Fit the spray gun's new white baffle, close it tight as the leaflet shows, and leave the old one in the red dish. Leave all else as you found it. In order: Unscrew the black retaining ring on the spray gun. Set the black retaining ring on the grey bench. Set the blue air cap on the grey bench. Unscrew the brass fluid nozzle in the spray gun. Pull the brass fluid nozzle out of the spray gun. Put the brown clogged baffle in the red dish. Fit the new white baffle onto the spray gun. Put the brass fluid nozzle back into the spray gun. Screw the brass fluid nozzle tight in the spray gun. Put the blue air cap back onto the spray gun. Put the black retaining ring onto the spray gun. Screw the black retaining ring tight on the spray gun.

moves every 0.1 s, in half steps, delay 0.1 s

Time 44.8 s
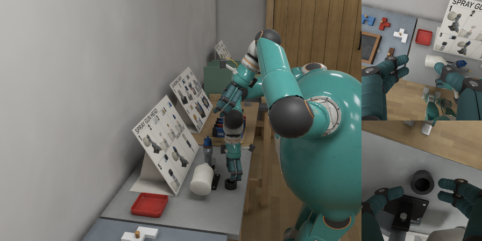C521 R538658537500600500506500400053t500463633i512534634m488534634e552599610 L523579498444582505508500600043t500531645i512470647m488470647e555561426

R481400510500528498500
R474402512500530498500
R466404514500530500500
R456408518500530500500e500440500
R449414522500530500500
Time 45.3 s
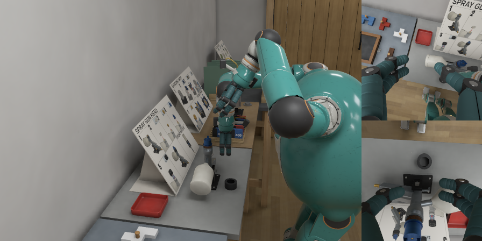C521 R530631541500600500479500402053t500464633i512534634m488535634e552584611 L523579498444582505508500600043t500531645i512470647m488470647e555561426

R444424525502528500500
R444446525502524500500
R452470521500518500500
R466498514500510500500
R479520509500504500500
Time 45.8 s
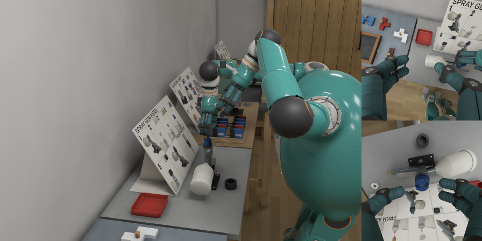C521 R517619547500600500460500408053t500464633i512534634m488535634e552577610 L523579498444582505508500600043t500531645i512470647m488470647e555561426

R491532504
R498532501
R500532500
R500532500
R500528500
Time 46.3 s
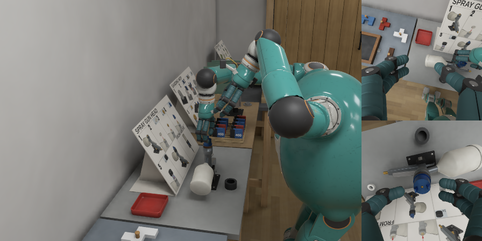C521 R516628547501600500460500408053t500464633i512534634m488535634e552582611 L523579498444582505508500600043t500531645i512470647m488470647e555561426

R500522498
R500514498
hold
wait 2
Rt500509497i500492497m500491497
R502502500t500513497i500488497m500488497
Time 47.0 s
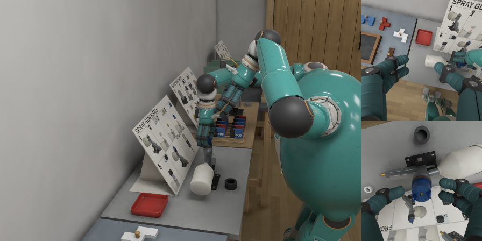C521 R516631547500600500460500408052t500465633i512534634m488535634e552584611 L523579498444582505508500600043t500531645i512470647m488470647e555561426

Rt500511497m500489497
R500500500i500490499m500491499
Rt500508499i500494499
Rt500504500i500494500m500495500
Rt500502500i500496500m500495500
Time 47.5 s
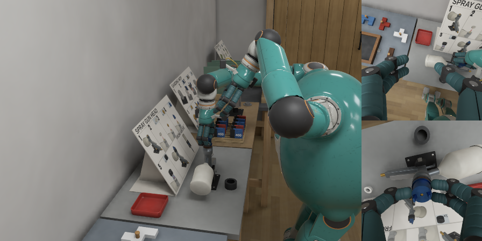C521 R516631547500600500460500408023t500479629i512520631m488520631e552584611 L523579498444582505508500600043t500531645i512470647m488470647e555561426

Rt500499498i500497498m500497498
Rt500507494i500492495m500492495
Rt500515490i500487492m500487492
Rt500517491i500486493m500486493
R500498500t500518490i500484492m500484492
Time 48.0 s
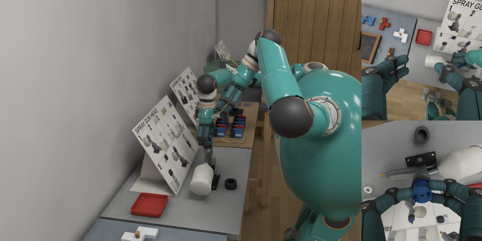C521 R516631547500600500460500408020t500480628i512517630m488517630e552584611 L523579498444582505508500600043t500531645i512470647m488470647e555561426

R500488500
R500476500t500517491i500484492m500485492
R502468499t500515492i500485493m500486493
R507468496500502500500t500514493i500487494m500487494
R524476496500506500500t500513494m500488494
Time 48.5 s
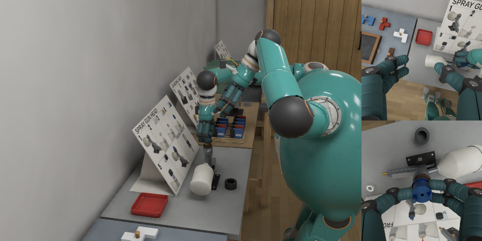C521 R516626547500600500460500408020t500480628i512517631m488517631e552580611 L523579498444582505508500600043t500531645i512470647m488470647e555561426

R542490498500512500500t500512494i500489494m500489494e502490517
R559512511500522500500t500511495m500490495
R570530524500528500500t500510495i500490495
R574548533500534500500t500509496
R571558536500536500500i500491495m500491495
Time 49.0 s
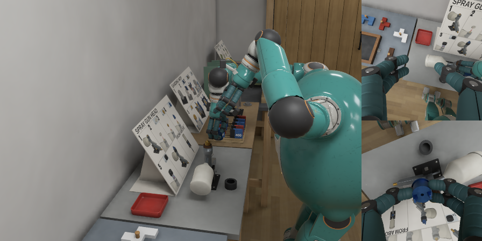C521 R531628549500600500444500417020t500480629i512517631m488517631e553583621 L523579498444582505509500600043t500531645i512470647m488470647e555561426

R563568538499536498500
R556574539499536498500
R544580538500536500500
R536586536500536500500
R525588531499536498500
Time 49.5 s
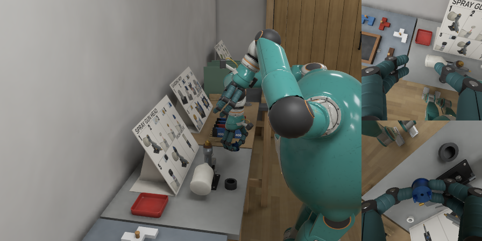C521 R545648560499600500420500440020t500480629i512517631m488517631e557597634 L523579498444582505509500600043t500531645i512470647m488470647e555561426

R516588529500534498500
R507578522500524500500
R501566515500516500500e515532514
R500548508500508500500
R500534502
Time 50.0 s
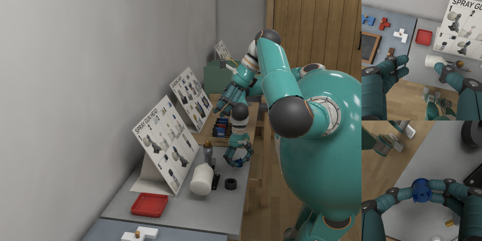C521 R548669566500600500408501461020t500480629i512517631m488517631e562608639 L524579498443582505508500600043t500531645i512470647m488470647e555560426

R500518500
hold
hold
R500500500
R500502500
R500506500
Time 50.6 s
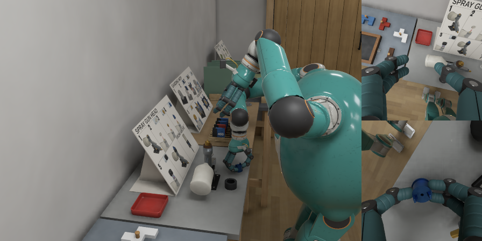C521 R548672566500600500408500461020t500480629i512517631m488517631e562609639 L523579498444582505508500600043t500531645i512470647m488470647e555560426

R500506500
R500506500
R500506500
R500500500
hold
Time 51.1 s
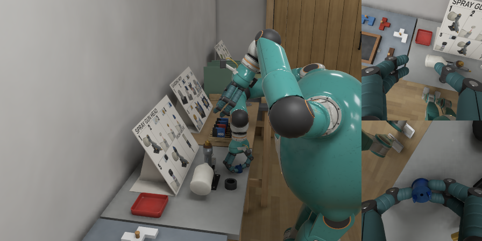C521 R549673566500600500408500461020t500480629i512517631m488517631e562610639 L524579498444582505508500600043t500531645i512470647m488470647e555560426

hold
hold
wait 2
Rt500509497m500492496
Rt500504498i500496498m500496498
Rt500499500i500501500m500501500
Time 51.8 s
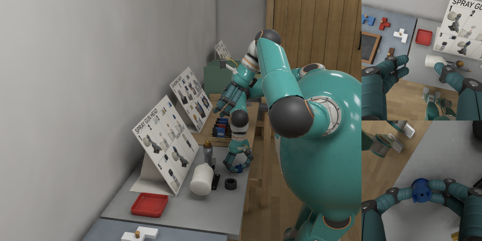C521 R548673566500600500408500461020t500480629i512517631m488517631e562610638 L523579498444582505508500600043t500531645i512470647m488470647e555560426

R500498500t500498500i500502500m500502500
R500486500t500497500i500503500m500503500
R500472500t500496500i500504500m500504500
R500456500500502500500t500495500i500507500m500506500
R500446500500508500500t500497500
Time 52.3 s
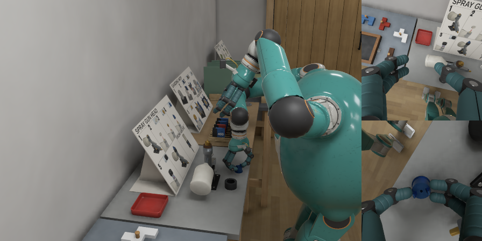C521 R548669566500600500408500461028t500476629i512521631m488521631e562607639 L523579498444582505508500600043t500531645i512470647m488470647e555560426

R496438499500526500500
R493436496500544500500i500501500
R487436493500556500500
R484438490500562500500
R481442487500566500500
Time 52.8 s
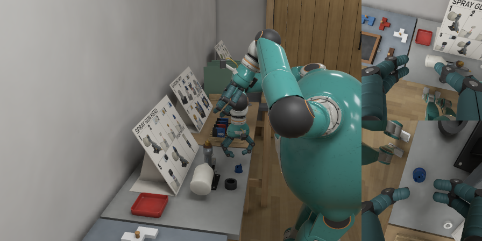C521 R546652565500600500400500495035t500473629i512526631m488525631e559599637 L523579498444582505508500600043t500531645i512470647m488470647e555560426

R477444486500566500500
R471446485500564500500e487462478
R467448482500564500500
R466452479500564500500e488450474
R463454476500566500500e490440473
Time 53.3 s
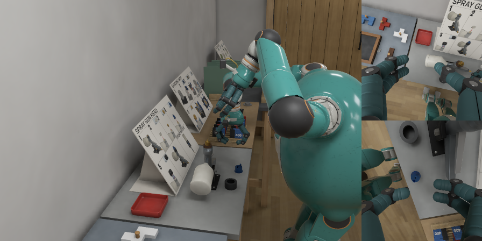C521 R539637560500600500415500553035t500473629i512526631m488525631e556589631 L523579498444582505508500600043t500531645i512470647m488470647e555561426

R459456475500564502500e493448469
R457460475500564502500e492464465
R455464474498564500500e491472463
R453468474498564500500
R453470472500562502500
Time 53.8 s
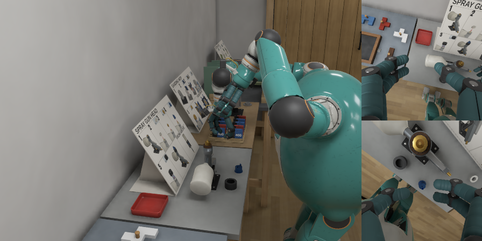C521 R528626554501600500461501592035t500473629i512526631m488525631e553579621 L523579498444582505509500600043t500531645i512470647m488470647e555561427

R455478472501558502500
R457490475500548502500
R462500478500534502500
R477514486500518500500
R489524493500508500500
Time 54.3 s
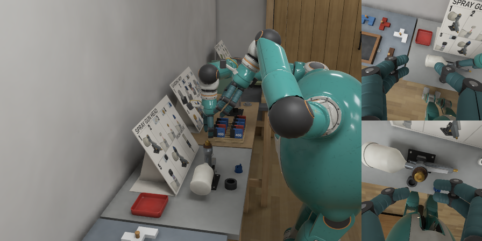C521 R517623547500600500503500600035t500473629i512526631m488525631e552576611 L523579498444582505508500600043t500531645i512470647m488470647e555561426

R496530499
R500530500
R502530500
R500524500
R500514500
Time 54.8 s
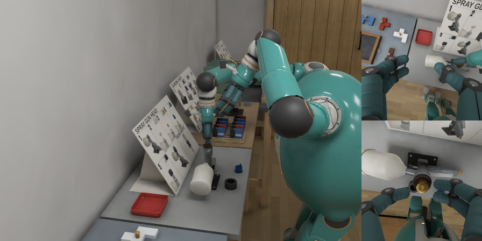C521 R516631547500600500505500600035t500473629i512526631m488525631e552581611 L523579498444582505508500600043t500531645i512470647m488470647e555561426

hold
hold
hold
Rt500509501i500491500m500491500
R500500500500502500500t500513501i500488500m500488500
R500500500500500500500i500488500m500489500
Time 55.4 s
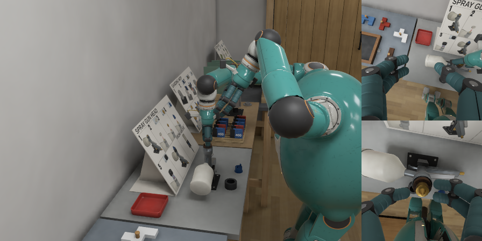C521 R516632547500600500505500600027t500477630i512522631m488521631e552581611 L523579498444582505508500600043t500531645i512470647m488470647e555561426

R500500500500498500500t500500499i500499499m500499499
Rt500504495i500496496m500496496
Rt500511491i500491493m500491493
Rt500517489i500485492m500485492
hold
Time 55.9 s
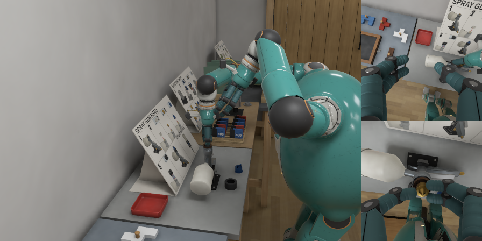C521 R516632547500600500505500600012t500485628i512514629m488514629e552581611 L523579498444582505508500600043t500531645i512470647m488470647e555561426

Rt500516490m500485492
R500500500500496500500t500517490i500485492m500484492
R500502500500478500500m500485492
R500502500500456500500t500516490i500486492
R500502500500428500500t500514491i500487493m500486493
R500502500500406500500t500513492i500488493m500487493e502498500
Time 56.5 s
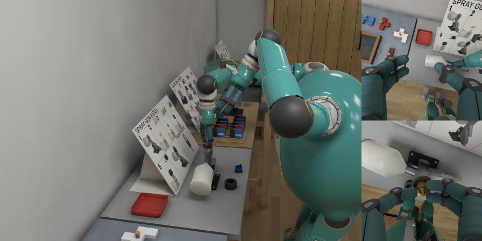C521 R516631547500600500474500597012t500485628i512514630m488514630e552582611 L524579498444582505508500600043t500531645i512470647m488470647e555561426

R500502500502396500500i500488494m500488494
R500502500502394500500t500512493i500489494
R500502500500394498500t500511493m500489494
R500502500500394498500
R500502500500396498500t500511494i500490495
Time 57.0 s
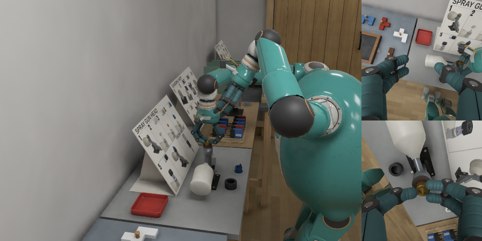C521 R516631547500600500406500534012t500485628i512514630m488514630e552582611 L523579498444582505509500600043t500531645i512470647m488470647e555560426

R500502500502396500500m500490494
R500502500502396500500e500496502
R500500500500396498500t500510494
R500500500500396498500
R500500500502394499500
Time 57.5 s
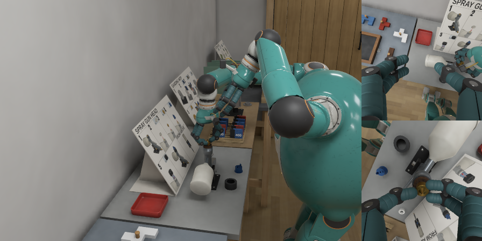C521 R516631547500600500418500442012t500485628i512514630m488514630e552582612 L523579498444582505508500600043t500531645i512470647m488470647e555560426

R500500500502396500500
R500500500500396500500
R500500500500396498500
R500500500502394499500e500496498
R500500500502396500500
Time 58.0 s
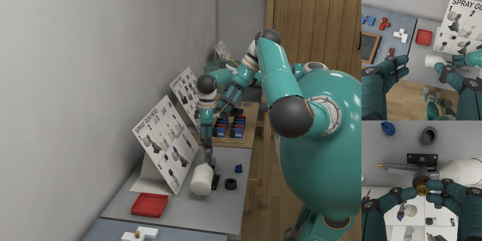C521 R516631547500600500502500400012t500485629i512514630m488514630e552583611 L523579498444582505508500600043t500531645i512470647m488470647e555560426

R500500500500396500500
R500500500500396498500
R500500500502396499500
R500500500502396500500
R500500500500394500500e500494500
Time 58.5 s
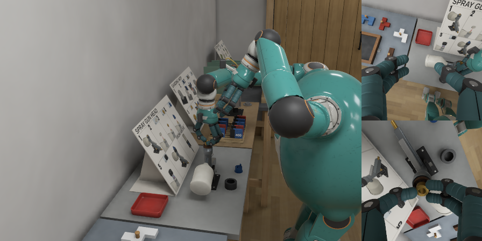C521 R516631547500600500583500444012t500485629i512514630m488514630e552583611 L523579498444582505508500600043t500531645i512470647m488470647e555560426

R500500500500396500500
R500500500502396500500
R500500500502396500500
R500500500500396498500
R500500500500396498500
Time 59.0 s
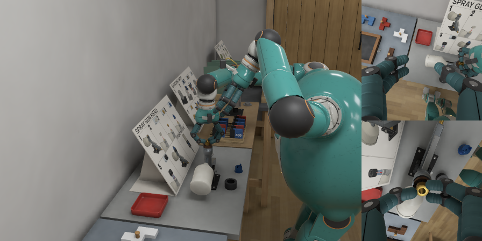C521 R516631547500600500593500537012t500485629i512514630m488514630e552583611 L523579498444582505508500600043t500531645i512470647m488470647e555560426

R500498500500402500500
R500498500500438500500
R500500500500478500500
hold
hold
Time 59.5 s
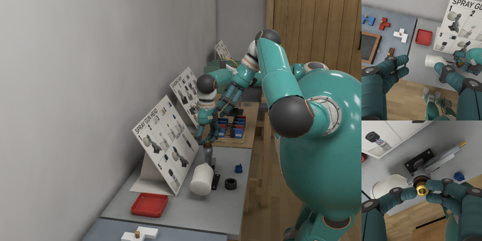C521 R516631547500600500567500575012t500485629i512514630m488514630e552584611 L523579498443582505508500600043t500531645i512470647m488470647e555560426

R500500500500500500500t500505497i500495497m500495497
R500500500500498500500t500501500i500499500m500499500
Rt500498500i500502500m500502500
R500500500500508500500t500497500i500503500m500503500
R500500500500546500500t500496500i500505500m500505500e500492500
R498500500500586500500t500496500m500505500
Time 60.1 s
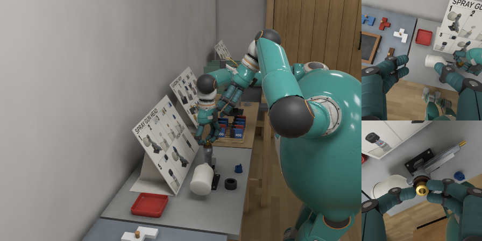C521 R516631547500600500576500565017t500482629i512516630m488516630e552583611 L523579498444582505508500600043t500531645i512470647m488470647e555560426

R498500501500606502500i500503500
R500500502500610502500i500502500
R501500502498610500500t500499501
R500500500498608500500e500496502
R500500500500608500500
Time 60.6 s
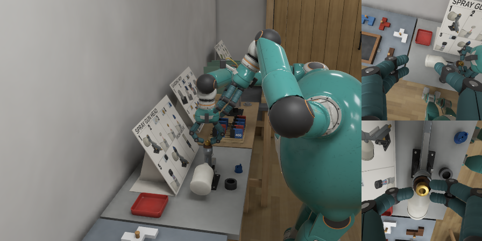C521 R516631547500600500596500472024t500479629i512520630m488520630e552583611 L523579498444582505508500600043t500531645i512470647m488470647e555560426

R500500502500608500500
R502500500500608502500
R502500500500610502500e501496502
R502500500498610500500
R500500500498608500500
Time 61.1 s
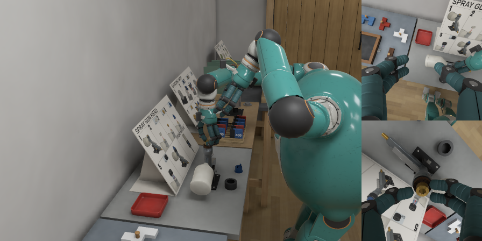C521 R516631547500600500528500404024t500479630i512520630m488520630e552582612 L524579498443582505508500600043t500531645i512470647m488470647e555560426

R500502500500608500500e500498500
R502500500500608502500
R502500500500610502500
R500500500498610500500
R500500498498608500500e500494498
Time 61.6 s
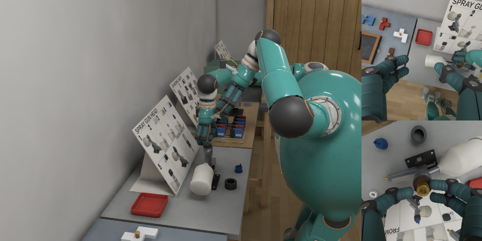C521 R516631547500600500433500425024t500479630i512520630m488520630e552583612 L524579498444582505508500600043t500531645i512470647m488470647e555560426

R500500498500608500500
R500500498500608502500
R500502498500608502500
R500500500500608502500e500496500
R500500500500610500500
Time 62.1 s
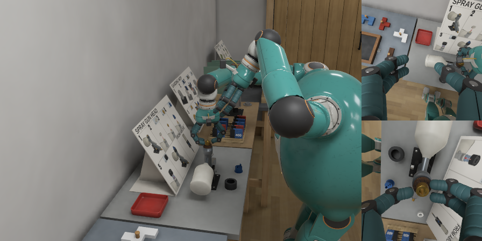C521 R516631547500600500401500516024t500479630i512520630m488520630e552582611 L523579498444582505508500600043t500531645i512470647m488470647e555560426

R500500500498610500500
R500500498498608501500e500496500
R498500500500608502500
R498500500500608500500
R500502500498610500500
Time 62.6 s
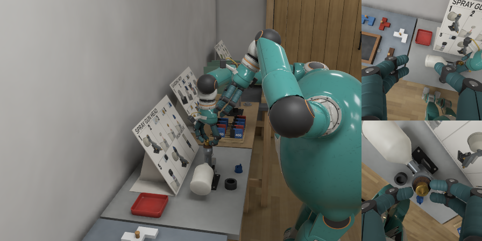C521 R516631547500600500461500592024t500479630i512520630m488520630e552581611 L524579498444582505508500600043t500531645i512470647m488470647e555560426

R500500500500602502500e500494502
R500500500500564500500
R500500500500524500500
R500500500
hold
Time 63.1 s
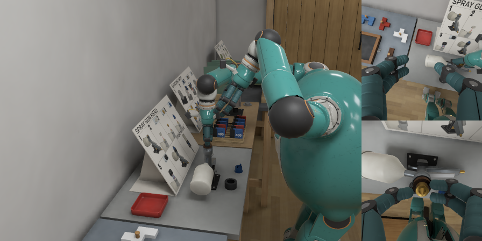C521 R516631547500600500509500600024t500479630i512520630m488520630e552581611 L523579498443582505508500600043t500531645i512470647m488470647e555560426

Rt500505500i500496500m500496500
R499500498500500500500t500506500i500495500m500495500
R499500498500502500500
R500500500500500500500t500503500i500495500m500495500
R500500500500498500500t500503500
Rt500502498i500498499m500498499
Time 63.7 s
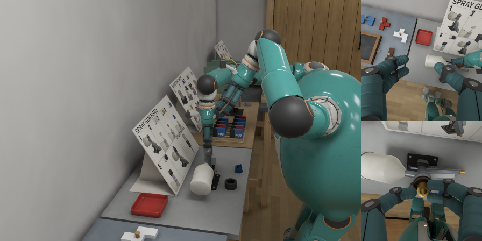C521 R516631546500600500509500600013t500484630i512515631m488515631e552580611 L523579498444582505508500600043t500531645i512470647m488470647e555560426

R500500500500492500500t500509493i500492495m500493495
R500502500500456500500t500515489i500487492m500487492
R500500500500416500500t500514490
R500500500500396498500t500515491i500486493m500486493
R500500500500392498500t500514491
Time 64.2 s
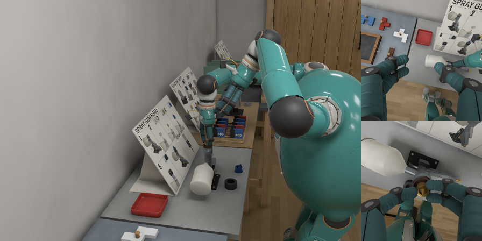C521 R516631547500600500468500595012t500485629i512514630m488514630e552581611 L524579498444582505508500600043t500531645i512470647m488470647e555560426

R500500500500390500500i500487493m500487493e501496502
R500500500500390500500t500513492i500488493m500488493
R500500500502392500500t500512493i500489494m500489494
R500500500500390498500t500511493
R500500500500390498500t500510494i500490495m500490495
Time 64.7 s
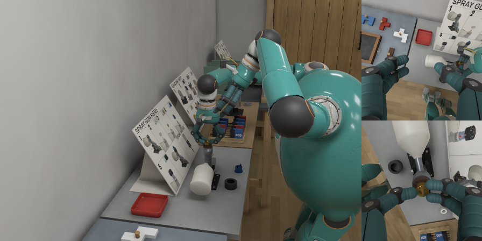C521 R516631547500600500403500523012t500485629i512514631m488514631e552582611 L524579498444582505508500600043t500531645i512470647m488470647e555560426

R500500500502392499500
R500498500502392500500m500491495
R500498500500390498500t500509495i500491495e500496502
R500498500500390498500
R498498500500392498500
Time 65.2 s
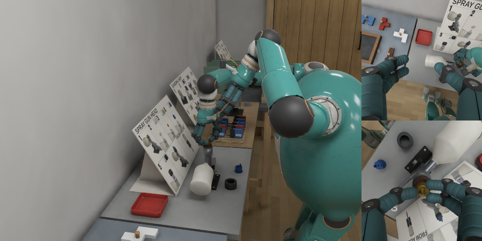C521 R516631547500600500429500430012t500485629i512514631m488514631e552582612 L523579498444582505509500600043t500531645i512470647m488470647e555561426

R498498500502392500500
R498498500500392500500
R498498500500390500500
R498498500500390498500e500494498
R498498500502390499500
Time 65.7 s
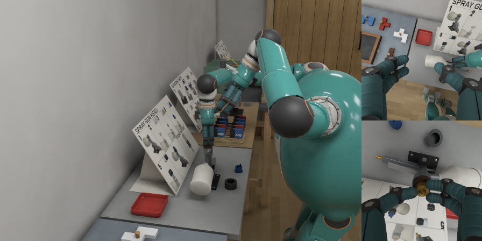C521 R516631547500600500521500402012t500485629i512514631m488514631e552583612 L524579498443582505508500600043t500531645i512470647m488470647e555561426

R498498500502392500500
R498498500500392500500
R498498500500392500500
R499498498502390500500t500508495m500492495
R499498498502392499500
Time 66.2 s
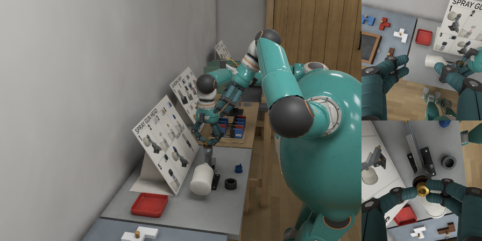C521 R516631547500600500594500466012t500485629i512514631m488514631e552583611 L524579498444582505508500600043t500531645i512470647m488470647e555560426

R499498498500392498500e500494498
R500498498500390500500i500492495
R500498498500390500500
R500498498502398500500
R500498498502436500500
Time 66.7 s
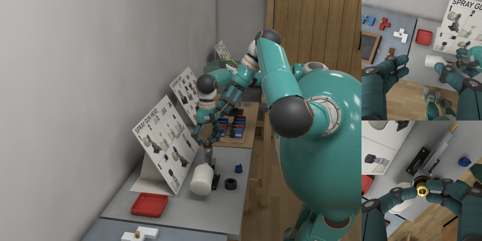C521 R516631547500600500579500561012t500485629i512514631m488514631e552583611 L523579498444582505508500600043t500531645i512470647m488470647e555561426

R500498500500476500500
hold
hold
R500498500500500500500t500506497i500493497m500493497
R500498500500498500500t500502499i500498499m500498499
Rt500499500i500501500m500501500
